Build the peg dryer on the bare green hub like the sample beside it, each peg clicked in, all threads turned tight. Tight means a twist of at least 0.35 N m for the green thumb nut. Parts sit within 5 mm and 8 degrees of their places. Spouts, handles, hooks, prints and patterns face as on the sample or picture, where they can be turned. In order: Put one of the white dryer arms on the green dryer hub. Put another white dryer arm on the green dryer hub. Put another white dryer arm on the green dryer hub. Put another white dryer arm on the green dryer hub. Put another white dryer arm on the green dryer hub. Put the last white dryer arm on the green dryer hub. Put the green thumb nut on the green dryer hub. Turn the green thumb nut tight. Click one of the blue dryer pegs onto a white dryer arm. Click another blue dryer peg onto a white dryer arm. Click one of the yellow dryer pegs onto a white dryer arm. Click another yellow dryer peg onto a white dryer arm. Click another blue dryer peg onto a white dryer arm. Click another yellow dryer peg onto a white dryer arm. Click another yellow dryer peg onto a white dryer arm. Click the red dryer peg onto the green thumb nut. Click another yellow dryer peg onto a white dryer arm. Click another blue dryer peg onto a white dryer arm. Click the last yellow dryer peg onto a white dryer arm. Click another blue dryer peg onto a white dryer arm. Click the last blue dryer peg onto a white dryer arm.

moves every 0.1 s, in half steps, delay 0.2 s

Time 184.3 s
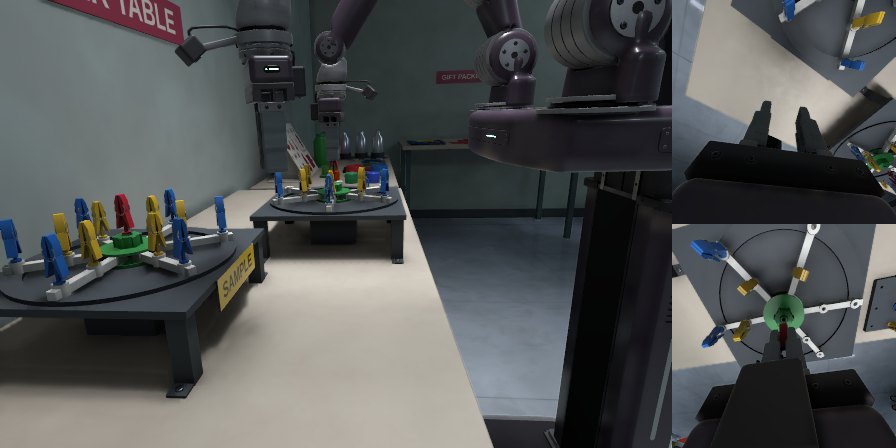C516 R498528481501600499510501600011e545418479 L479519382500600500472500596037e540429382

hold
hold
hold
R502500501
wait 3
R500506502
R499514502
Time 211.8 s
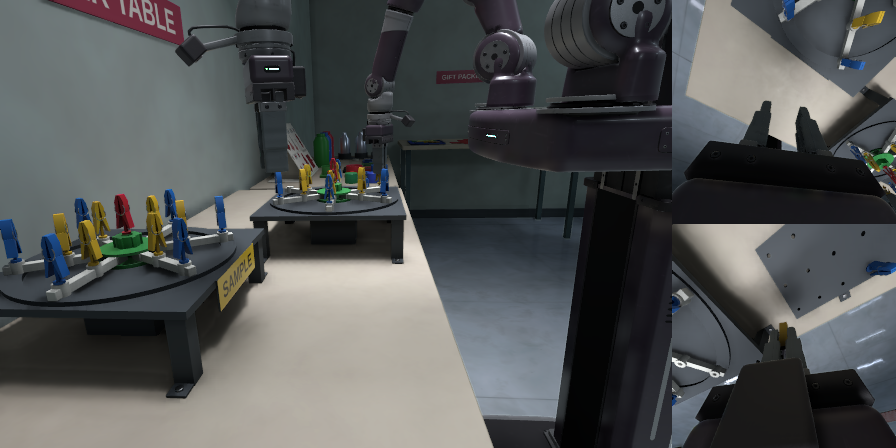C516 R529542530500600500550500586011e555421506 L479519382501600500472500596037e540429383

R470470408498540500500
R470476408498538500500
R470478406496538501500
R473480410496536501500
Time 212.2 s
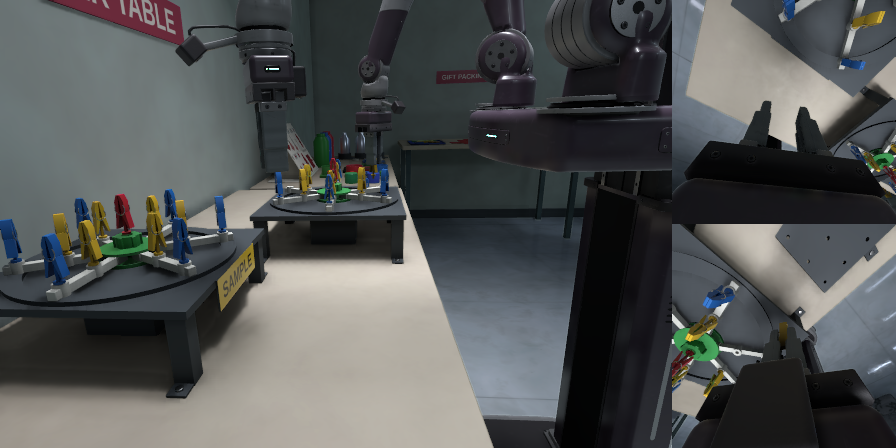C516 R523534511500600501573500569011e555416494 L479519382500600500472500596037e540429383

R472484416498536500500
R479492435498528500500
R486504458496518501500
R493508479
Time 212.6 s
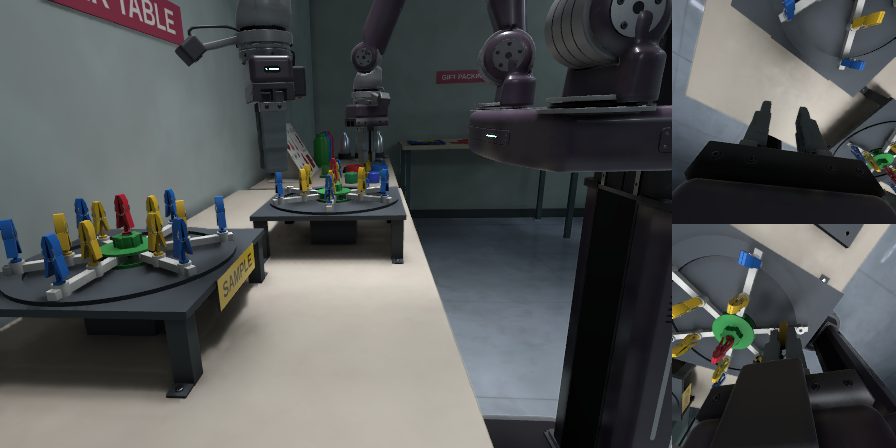C516 R517531494500600501588500548011e554414485 L479519382500600500472500596037e540429383

R499506494
R502502500500500502500
hold
hold
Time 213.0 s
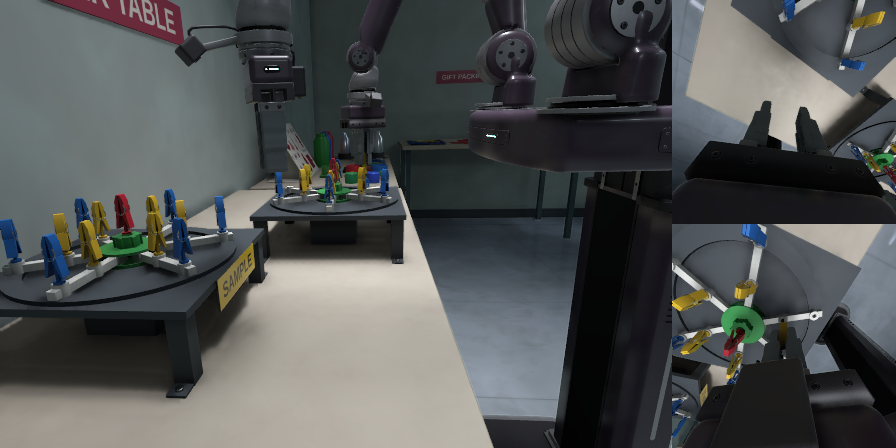C516 R516532490500600499590501543011e553415484 L479519382500600500472500596037e540429382

hold
R499508496500504500500
R499514494500506500500
R501512496
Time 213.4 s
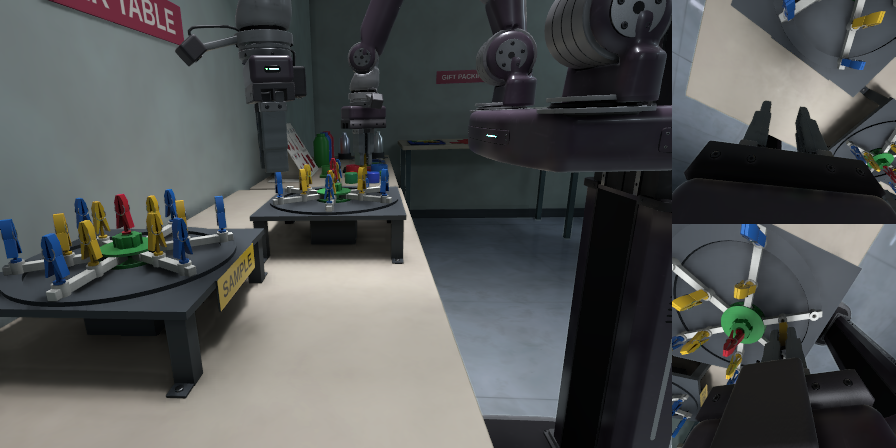C516 R516532490499600499590501543011e552415484 L479519382500600500472500596037e540429382

R501508498
hold
hold
hold
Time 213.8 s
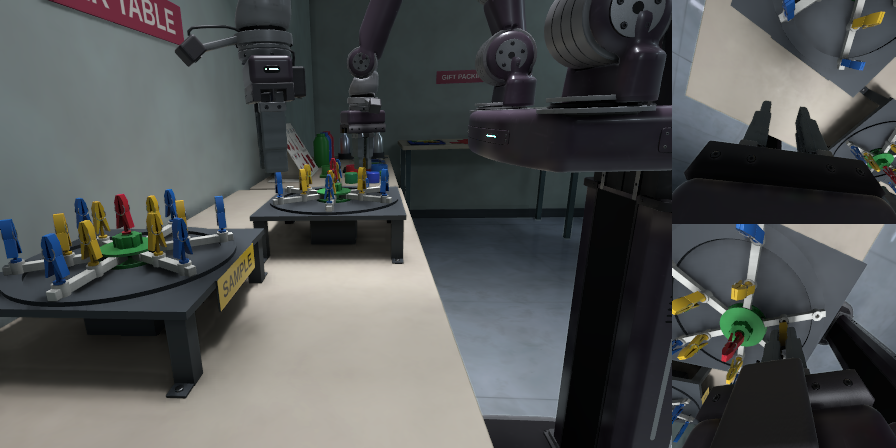C516 R515535489500600499591501541011e550417483 L479519382500600500472500596037e540429382

hold
R502498501
hold
R502500501
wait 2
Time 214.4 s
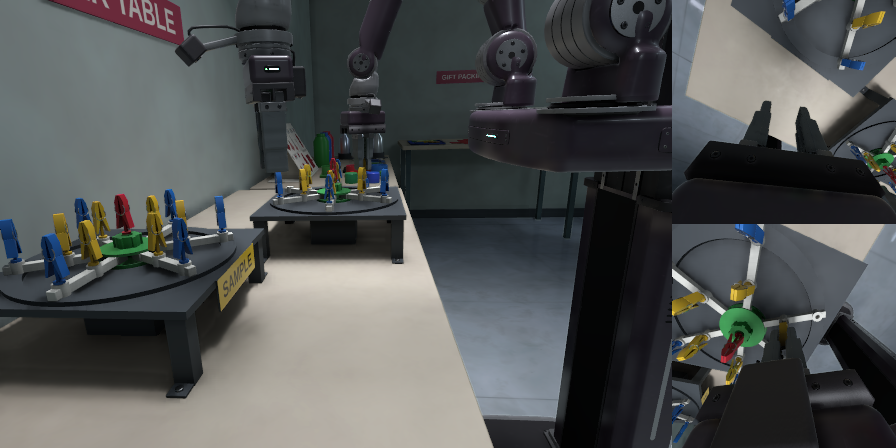C516 R515535489499600499591501541011e550417484 L479519382500600500472500596037e540429382

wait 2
R502502500
R504508499
R504516499
R502522500
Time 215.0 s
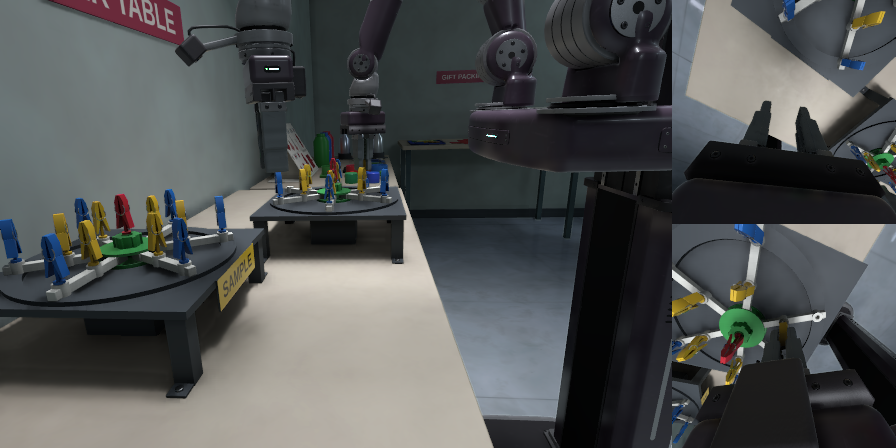C516 R515536489499600499591501541011e550417484 L479519382500600500472500596037e540429382

R502530500
R502534500
R502536501
R502538501
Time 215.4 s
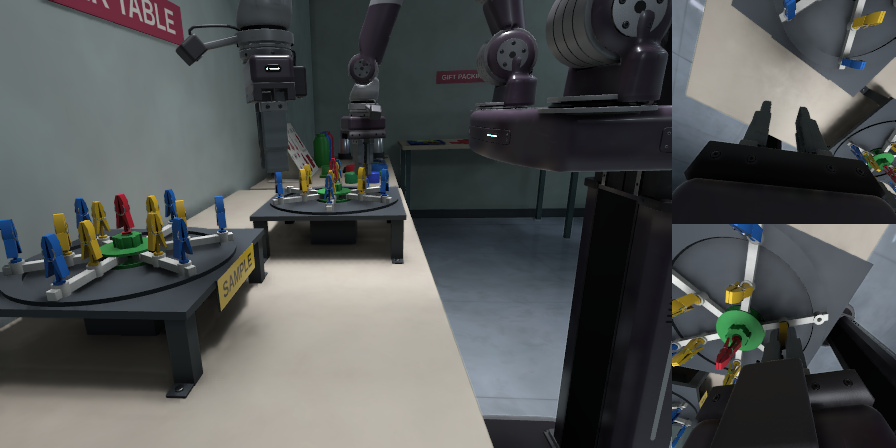C516 R515538489499600500591501540011e548419484 L480519382500600500472500596037e540429382

hold
hold
R504520501
R504504501
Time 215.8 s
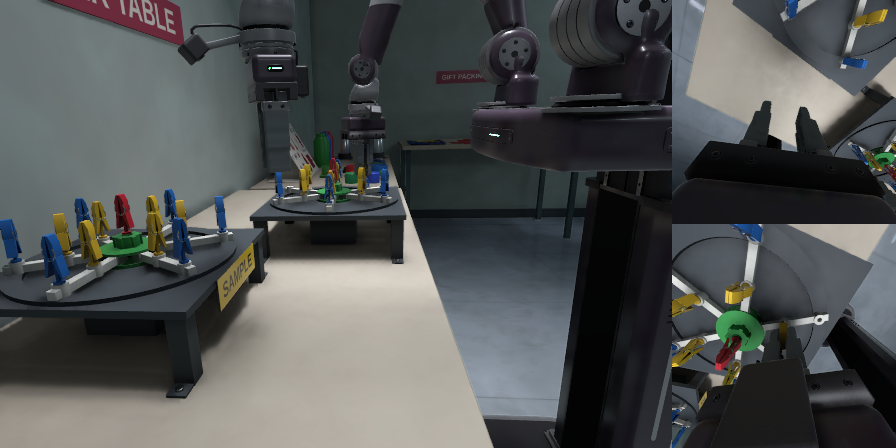C516 R515538489499600500591501541011e548419484 L480519381500600501472500596037e540429382

R502496501498498499500
R502494501
R502494501500498500500
hold
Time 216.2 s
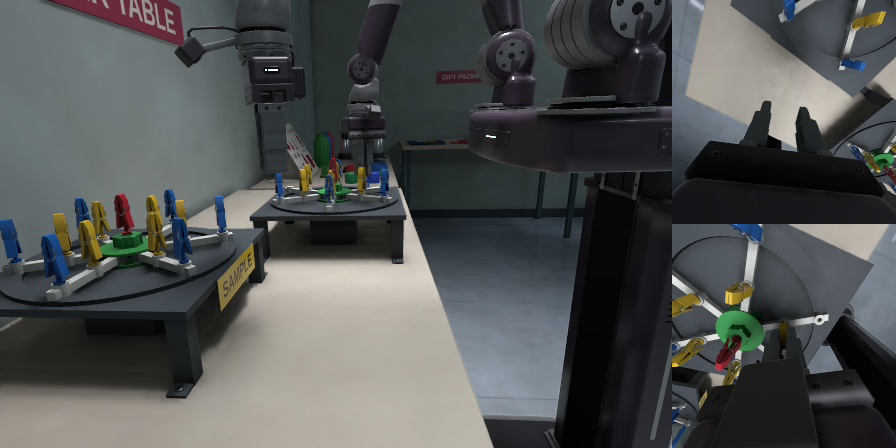C516 R515538489500600499591501541011e549419484 L479519382501600500472500596037e540429382

hold
hold
R502496500500500500523
hold
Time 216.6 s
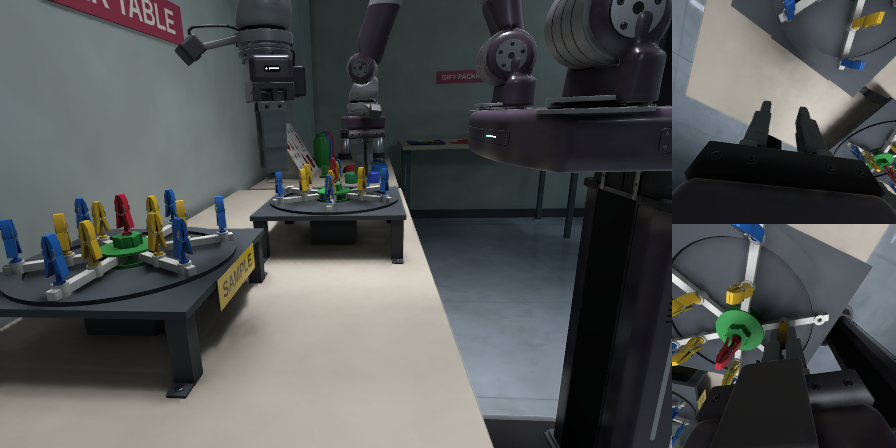C516 R515538489500600499591501542011e549418484 L479519382500600500472500596037e540429382

hold
hold
R502498500
R502488500
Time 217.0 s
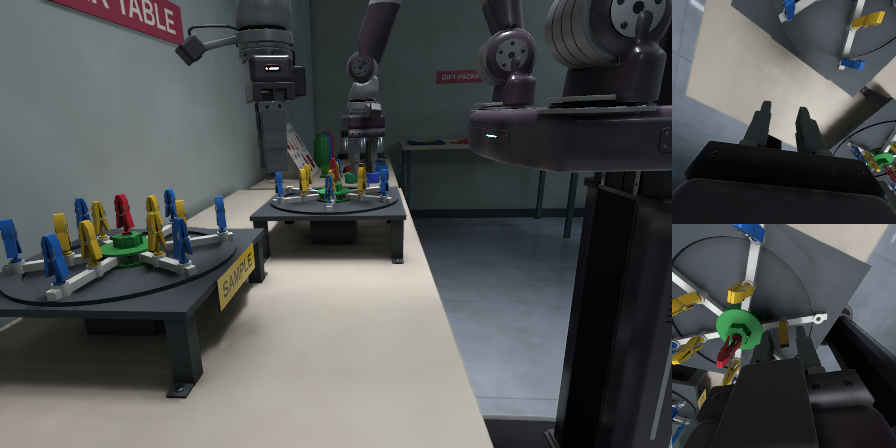C516 R516537489500600499591501542034e549418484 L479519382500600500472500596037e540429382

R502474501500498502500
R503454503500494500500
R506444509502490500500
R509458522502486500500
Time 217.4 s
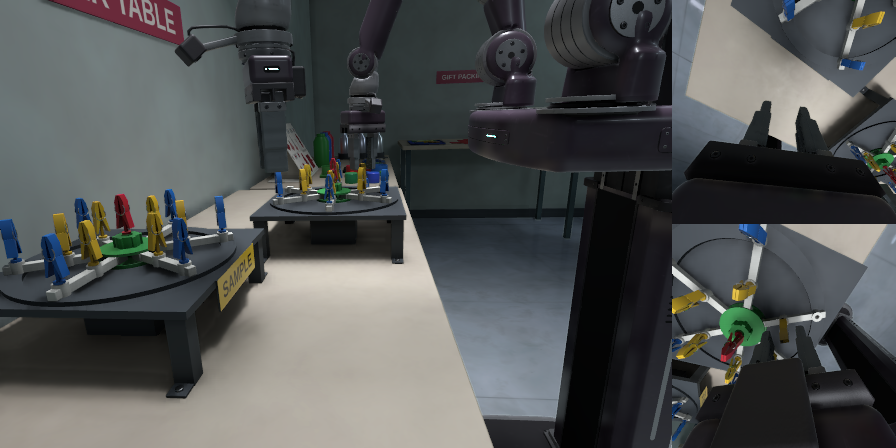C516 R515532490499600499590501543034e553415484 L479519382501600500472500596037e540429382

R513482540500482500500
R517504566500478498500
R524520585502474500500
R527528596502470500500
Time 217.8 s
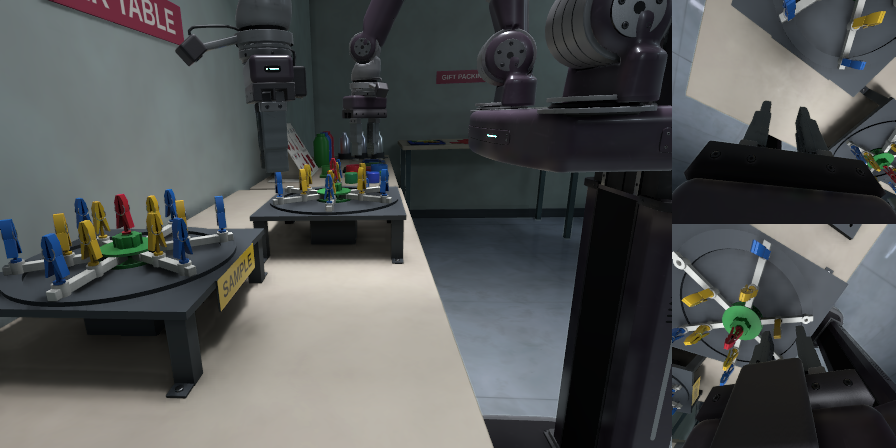C516 R518527498499600499584501555034e557412487 L479519382500600500472500596037e540429382

R530528602502468500500
R531530606502468500500
R531530606502468500500
R531530606502468500500
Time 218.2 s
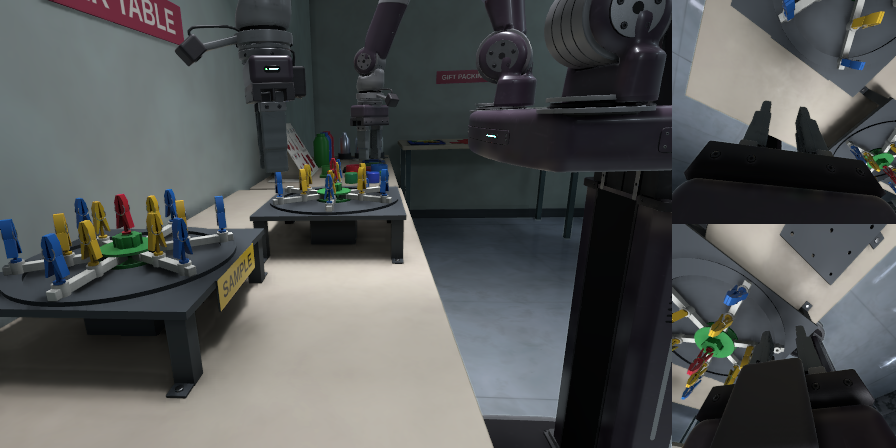C516 R523533519499600498570502572034e556416499 L479519382500600500472500596037e540429382

R531530608504468499500
R531530608504466499500
R531530606504466499500
R531530606504468499500
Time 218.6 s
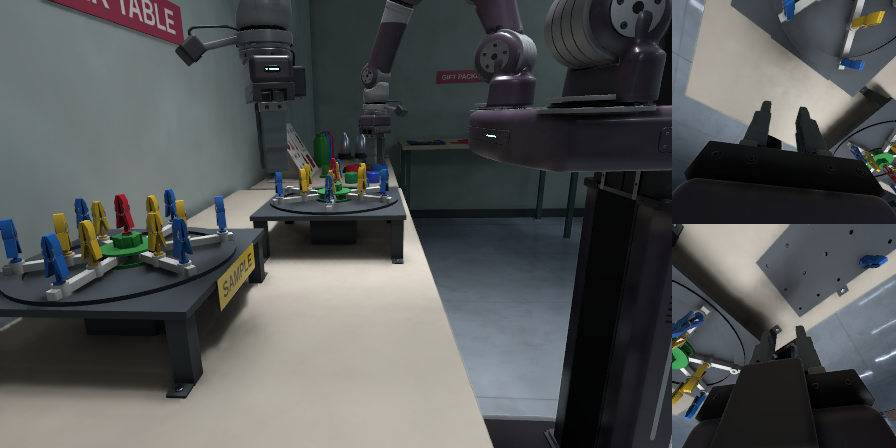C516 R530540541500600498551502586034e556423514 L479519382500600500472500596037e540429382

R529528606502468500500
R528528602502468500500
R527528598504470499500
R523528583504474499500
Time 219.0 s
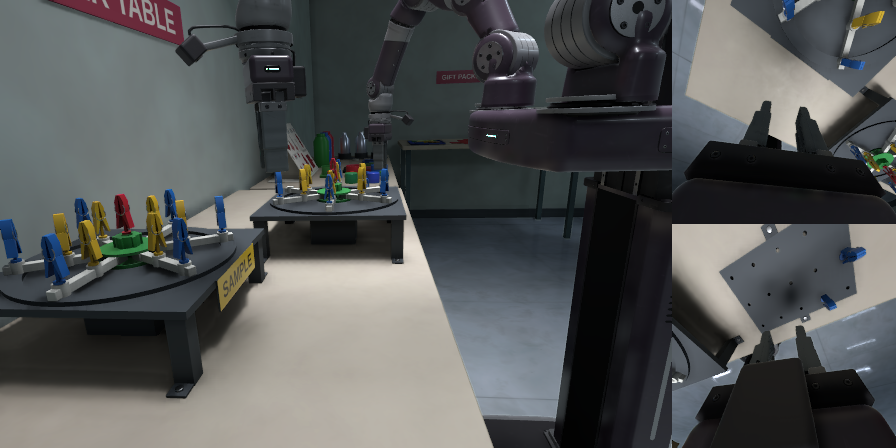C516 R535546562500600498529502596034e558433528 L479519382500600500472500596037e540429382

R519528563502478500500
R513542540502482500500
R507556521502486500500
R502558510504492501500
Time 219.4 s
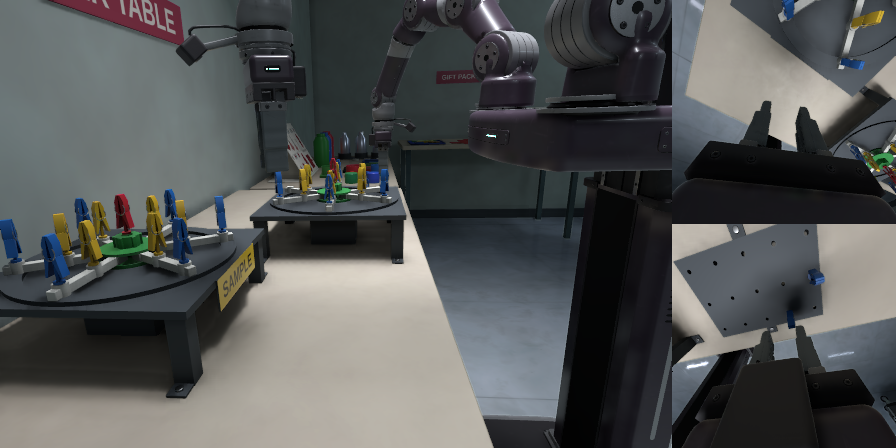C516 R539553576501600498513502599034e560442537 L479519382500600500472500596037e540429382

R500550502
R501532498
R501512498500500500500
R501502498
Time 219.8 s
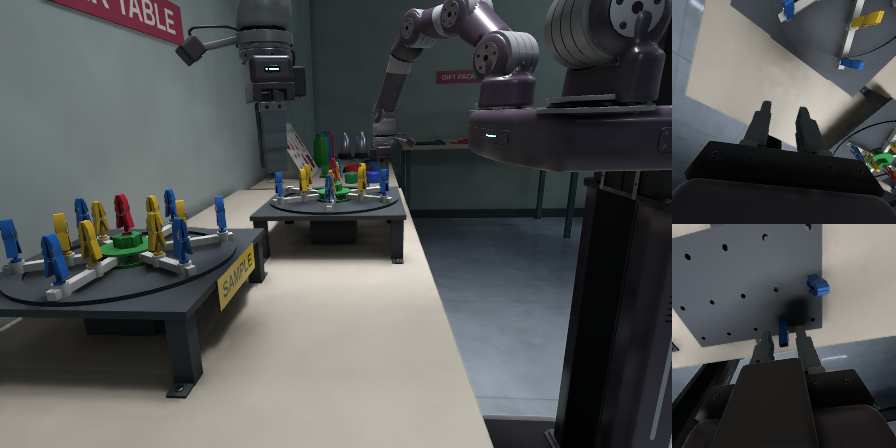C516 R540564578500600499509501600034e559450540 L479519382500600500472500596037e540429382

hold
hold
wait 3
R501496498
hold
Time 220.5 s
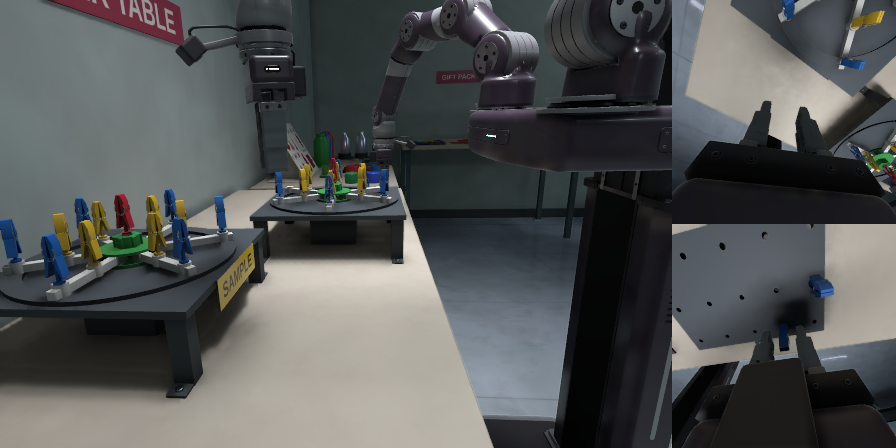C516 R540564578500600499509501600034e559451540 L479519382500600500472500596037e540429382

hold
hold
R501498498500500500466
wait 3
R501492498
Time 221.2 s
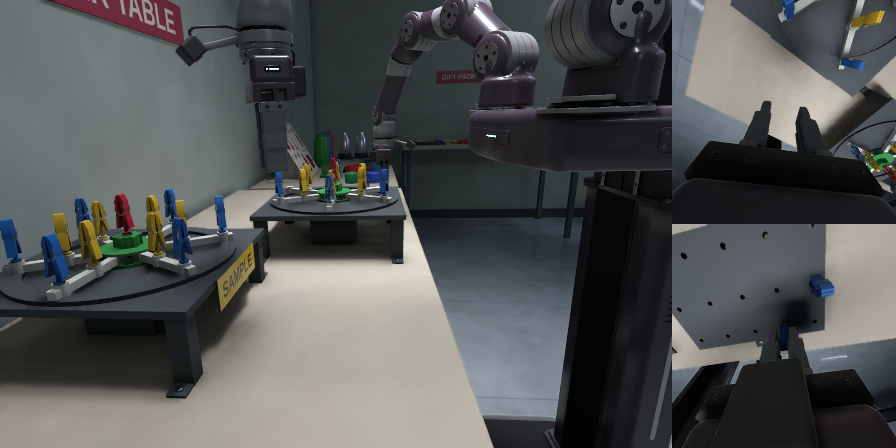C516 R540564577501600499509501600011e559451540 L479519382500600500472500596037e540429382

R501482498
R500470492500506500500
R499456480500512500500
R496452458500520500500
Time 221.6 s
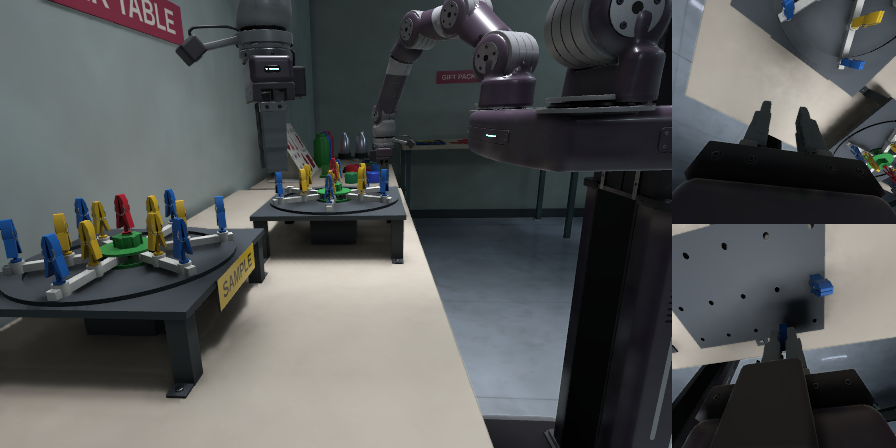C516 R540562577500600499509501600011e559448539 L479519382500600500472500596037e540429382

R492454432500528500500
R489460410500532500500
R488460396498536500500
R489460390498538500500
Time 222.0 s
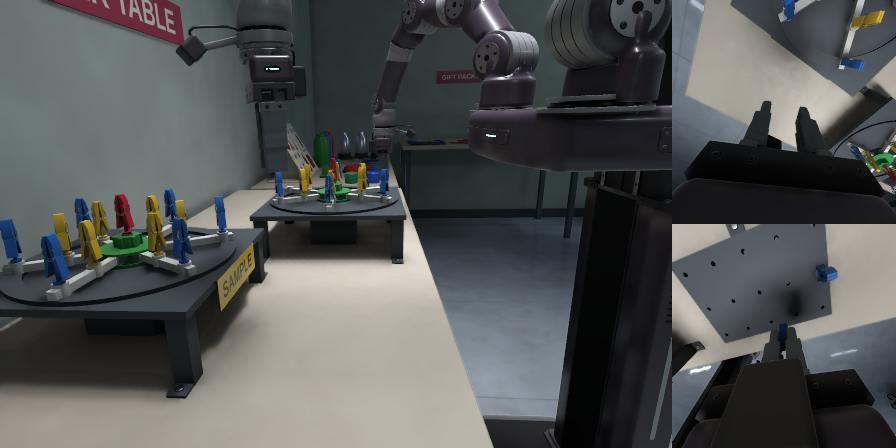C516 R538553567500600500526500597011e558437530 L479519382500600500472500596037e540429382

R488460388498538500500
R486462388498538500500
R487462390496538501500
R489462390497538503500
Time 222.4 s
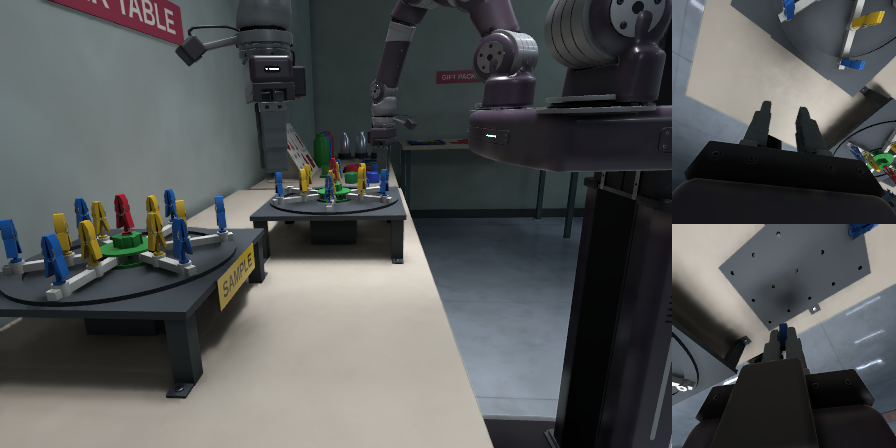C516 R535545545500600500551500586011e557425516 L479519382501600500472500596037e540429383

R488462388499538502500
R486462386498538500500
R486464386496538501500
R489468390496538501500
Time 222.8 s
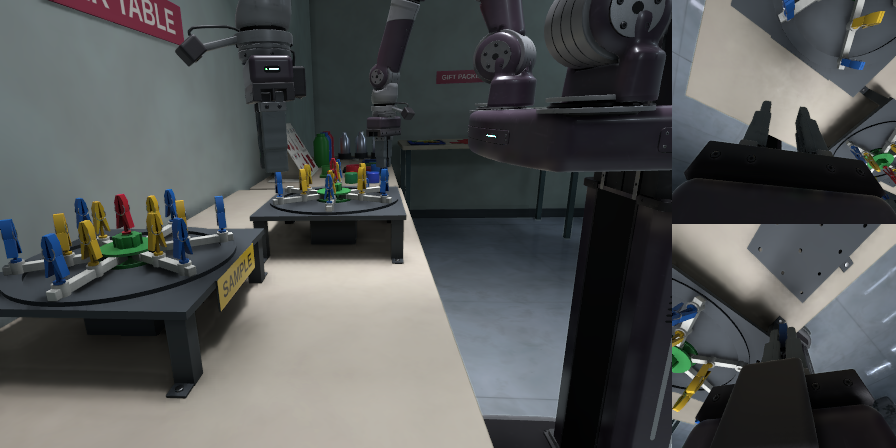C516 R532537522500600501572500569011e558416500 L479519382501600500472500596037e540429383

R488474396496536501500
R491484416496528501500
R494498446496518501500
R498506472498510500500
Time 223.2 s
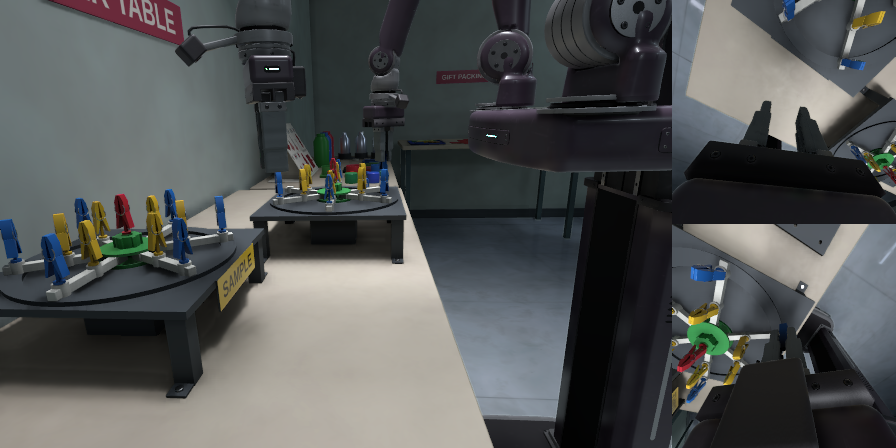C516 R529531500500600501588500548011e560412488 L479519382501600500472500596037e540429383

R500506490498504500500
hold
hold
hold
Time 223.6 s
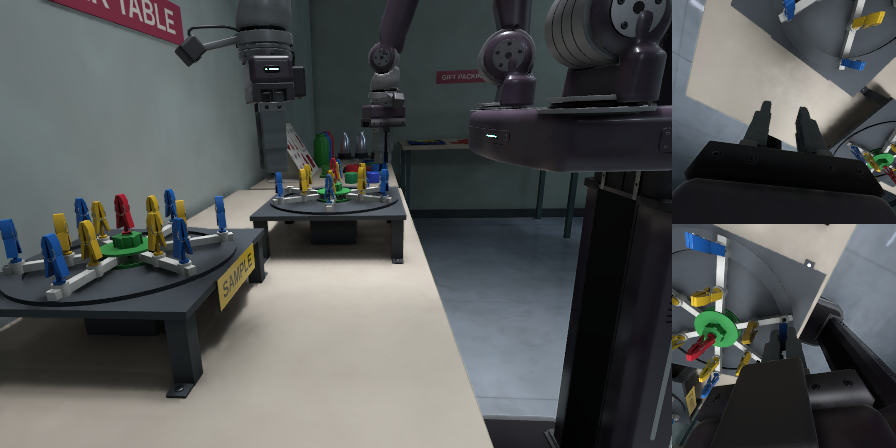C516 R528532495499600499591501542011e559412486 L479519382501600500472500596037e540429382

hold
hold
R500500502
hold
hold
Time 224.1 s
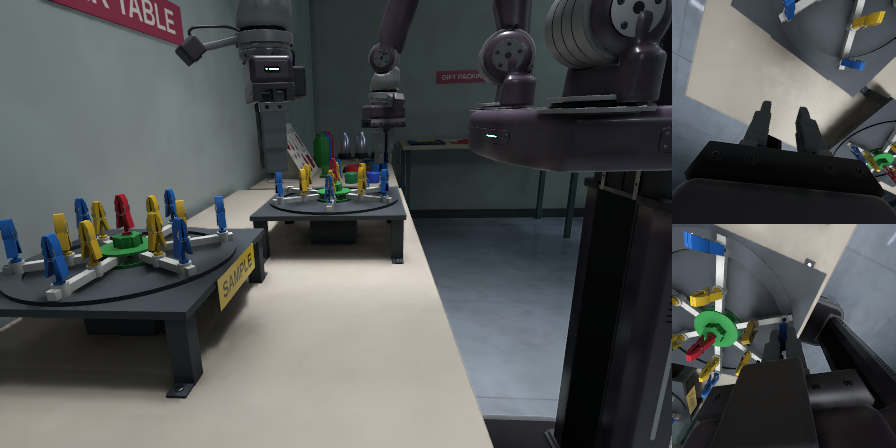C516 R528532495499600499591501542011e559412486 L479519382500600500472500596037e540429382

hold
R502508500500502500500
R502516501
R502516501
R502508501
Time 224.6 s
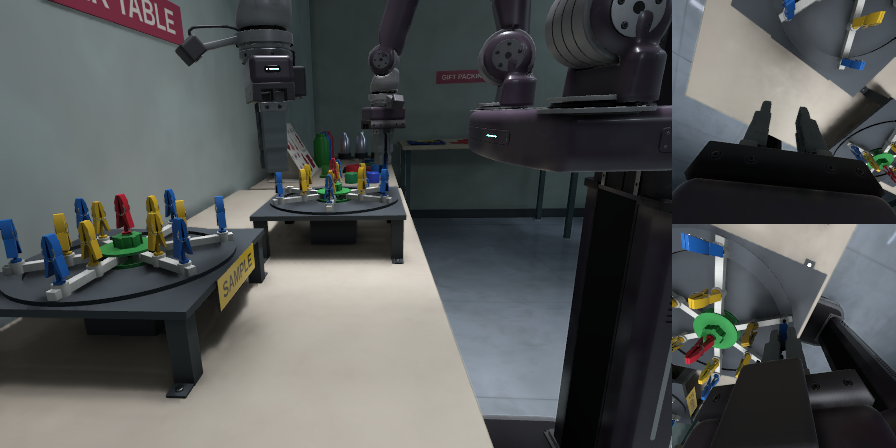C516 R528534495500600499591501541011e558414487 L479519382500600500472500596037e540429382

R502502500
R502500500
hold
hold
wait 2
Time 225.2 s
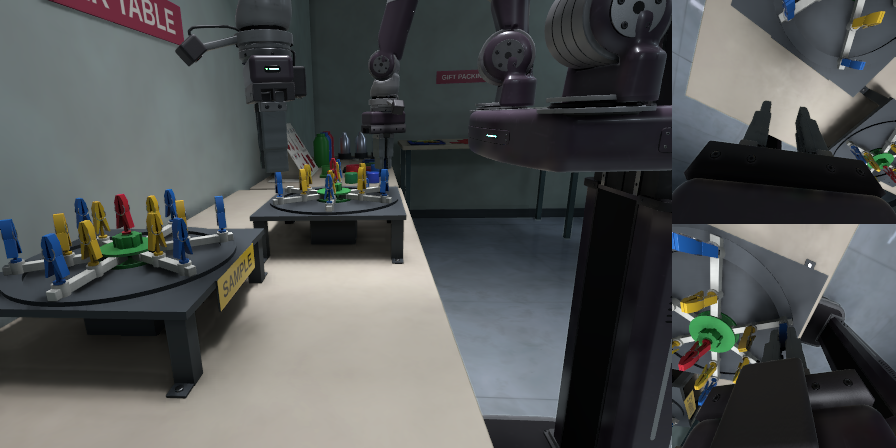C516 R528536496500600499591501542011e557414487 L479519382500600500472500596037e540429382

R502500500
R501506498
R501512498
R502520500
R502528500
R502534500
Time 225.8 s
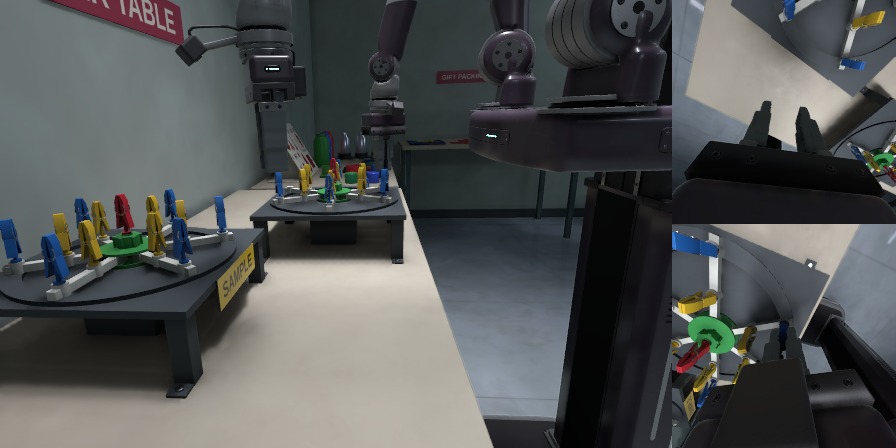C516 R528537495500600499591501541011e555416488 L479519382500600500472500596037e540429382

R502536500
R502538500
hold
hold
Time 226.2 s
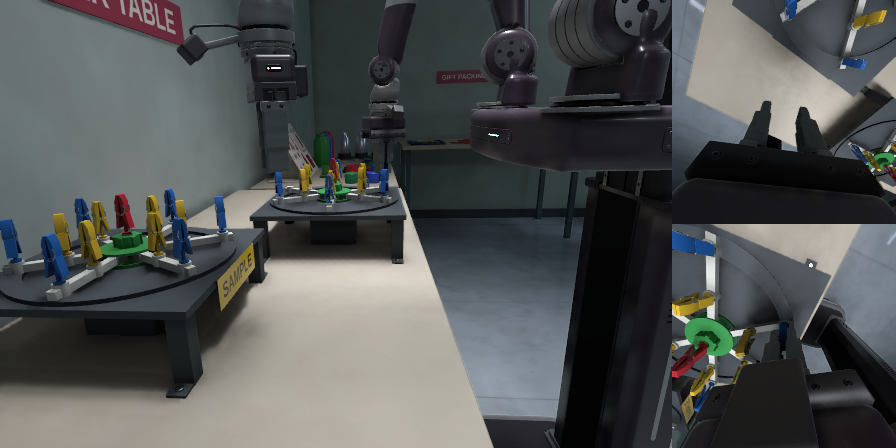C516 R528538495499600500591501541011e554417488 L480519381500600501472499596037e540429382

hold
R502520501
R502504501
R502498500
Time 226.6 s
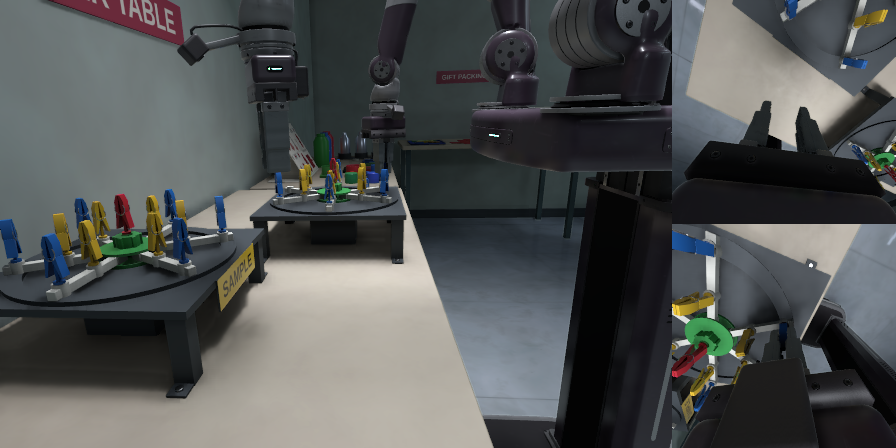C516 R528538495499600500591501541011e554416488 L480519381500600500472500596037e540429382

R502494500
hold
hold
hold
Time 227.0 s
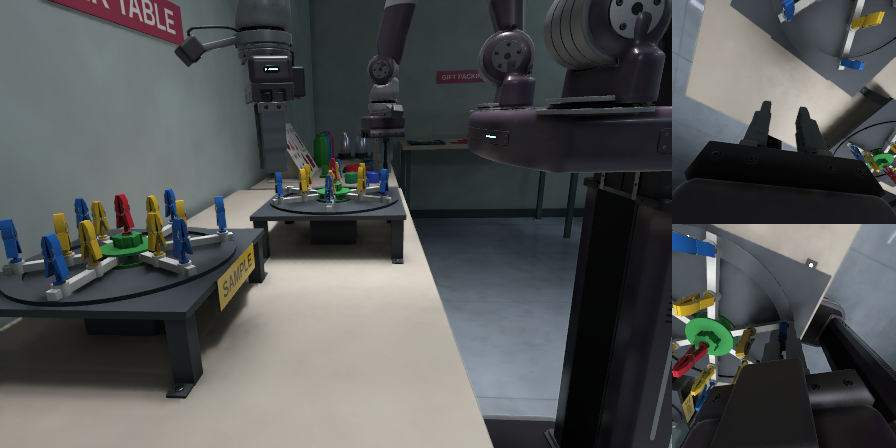C516 R528538495500600499591500541011e555416488 L479519382501600500472500596037e540429382

hold
R502498500500500500523
hold
hold
hold
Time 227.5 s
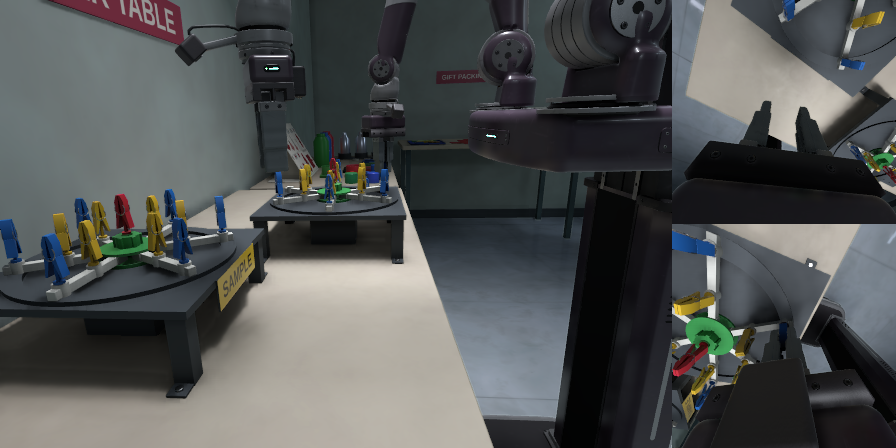C516 R528538495500600499591500541029e555416488 L479519382500600500472500596037e540429382

R502496501
R502486501
R502472500
R500454502500494500500
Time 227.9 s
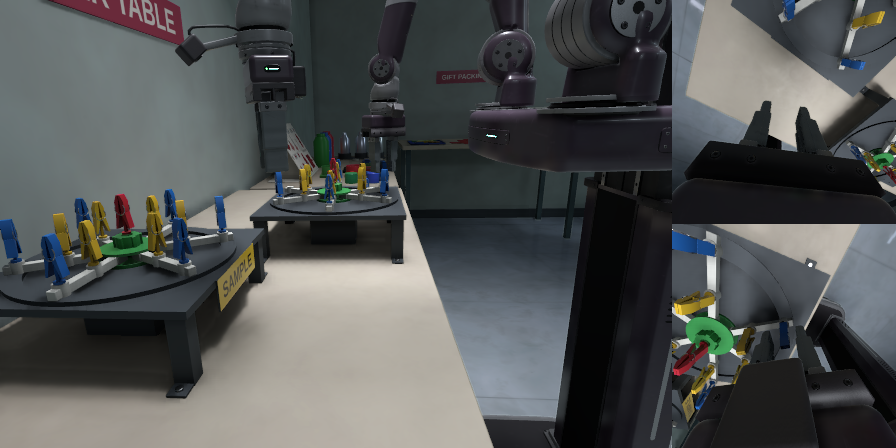C516 R528537495500600499591500541034e556415487 L479519382500600500472500596037e540429382

R502444510500490500500
R502458528500486500500
R501484547500482500500
R498508570500476500500
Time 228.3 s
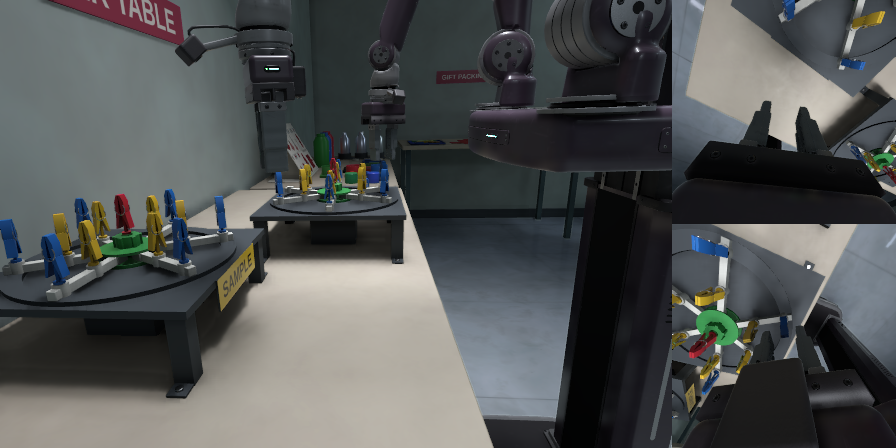C516 R528527497499600499589501546034e563410487 L479519382501600500472500596037e540429382

R499520591502472500500
R500526605502470500500
R501528611502470500500
R502530613502468500500
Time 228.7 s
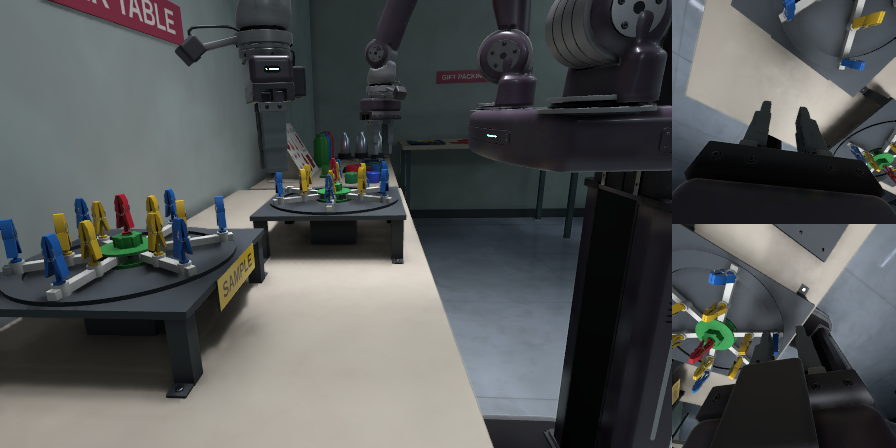C516 R528529513499600499579501561034e560413497 L479519382501600500472500596037e540429382

R500530613504468499500
R500530613504468499500
R499528611504468499500
R500530613502468500500
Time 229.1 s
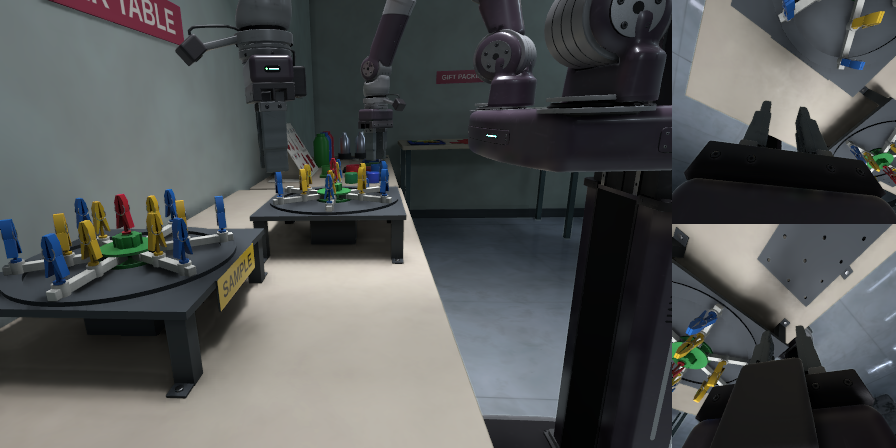C516 R528536536500600498563502577034e556421511 L479519382500600500472500596037e540429382

R498528613502468501500
R498530613502468501500
R500530613504468499500
R499528611504468499500
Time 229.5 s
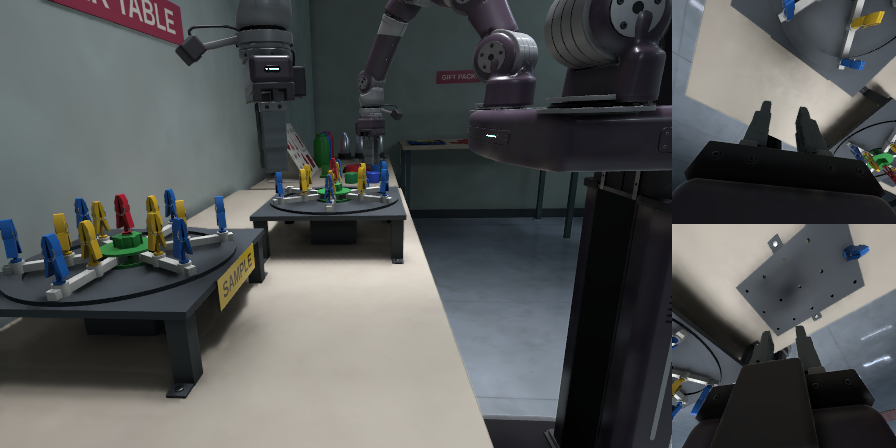C516 R527542559500600498544502590034e555432526 L479519382500600500472500596037e540429382

R500528607504468501500
R501526590502472501500
R500528572502478500500
R499542548502482500500
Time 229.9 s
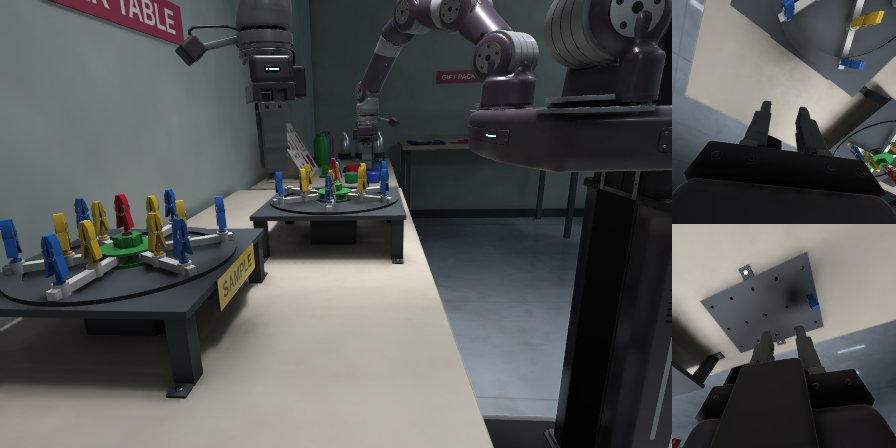C516 R527548582500600498522502598034e554447538 L479519382500600500472500596037e540429382

R500556525502486501500
R500562510502490501500
R500554502
R500534500
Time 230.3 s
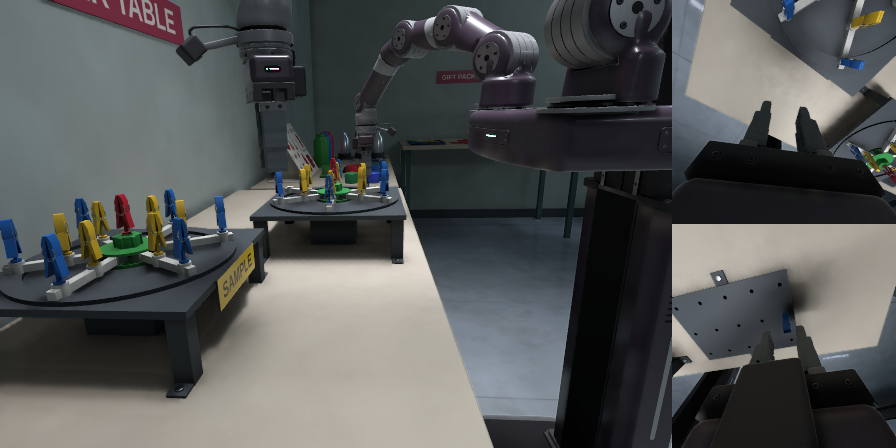C516 R527558591500600498510502599034e554459543 L479519382500600500472500596037e540429382

R501514498
hold
hold
hold
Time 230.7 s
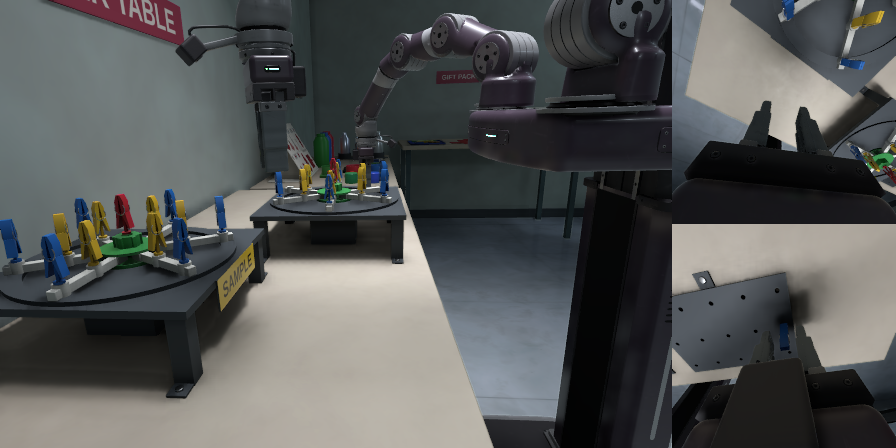C516 R527564591500600499509501600034e553463544 L479519382500600500472500596037e540429382

hold
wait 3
R501496498500500500466
hold
hold
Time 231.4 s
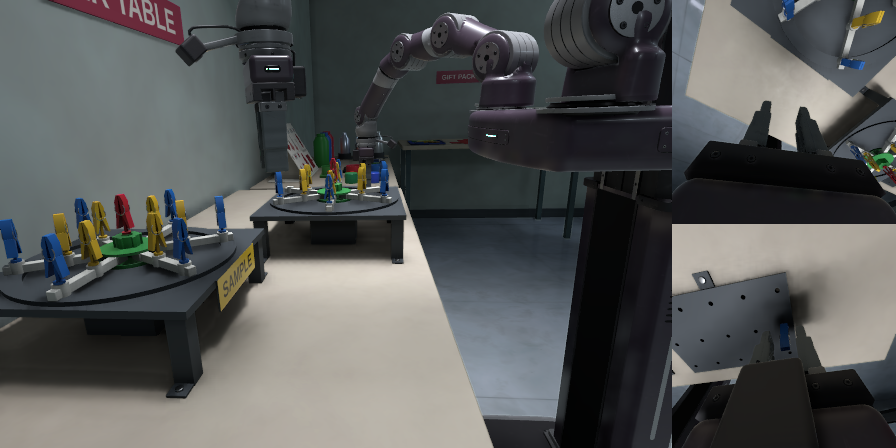C516 R527564591500600499509501600031e553463544 L479519382500600500472500596037e540429382

hold
R501494496
R501484496
R498470490500496500500
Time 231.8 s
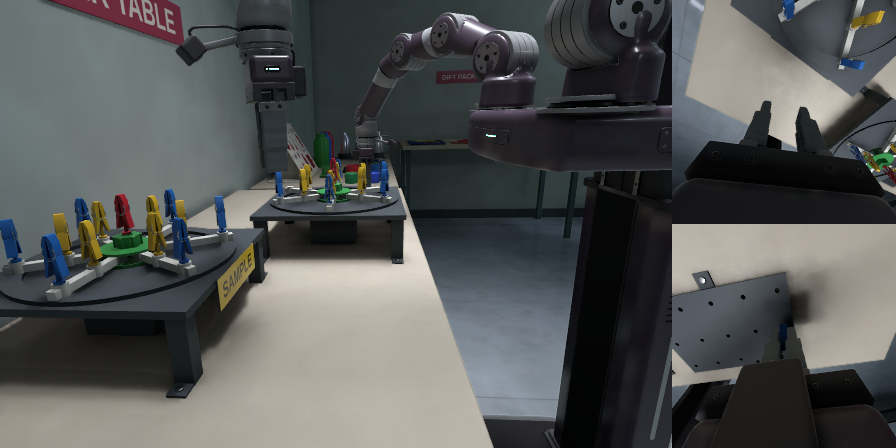C516 R527564591500600499509501600011e553463544 L479519382500600500472500596037e540429382

R494458481500490500500
R481454463500484500500
R468462442500478500500
R456468424500474500500
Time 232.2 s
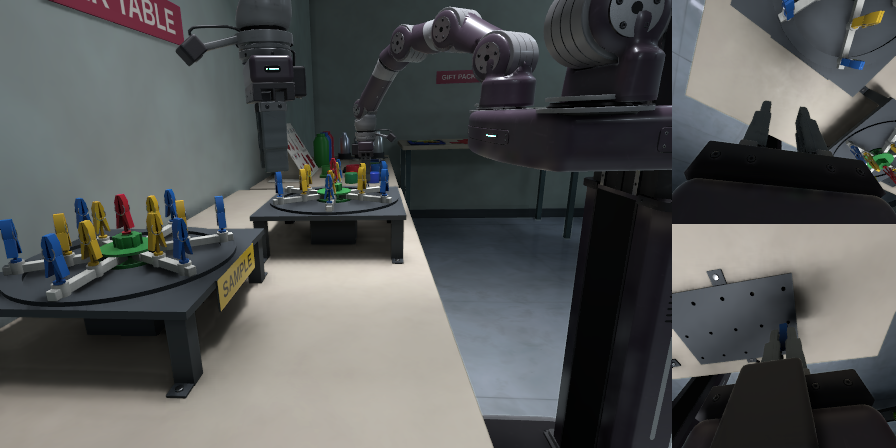C516 R525557587500600499502501600011e552455541 L479519382500600500472500596037e540429382

R448470409498472500500
R445468404498470500500
R445468404498470500500
R445470404498470500500
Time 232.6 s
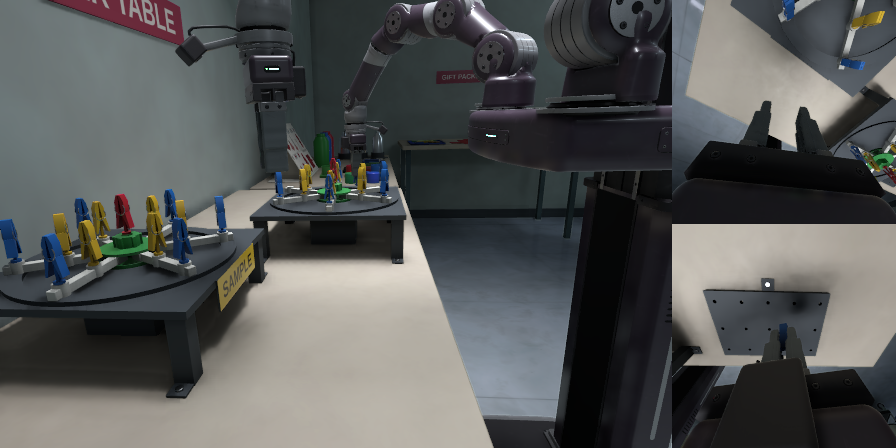C516 R514551570500600500482500598011e546445530 L479519382501600500472500596037e540429382

R445470404500470500500
R444470402500470500500
R442470401498470500500
R442470403498470500500
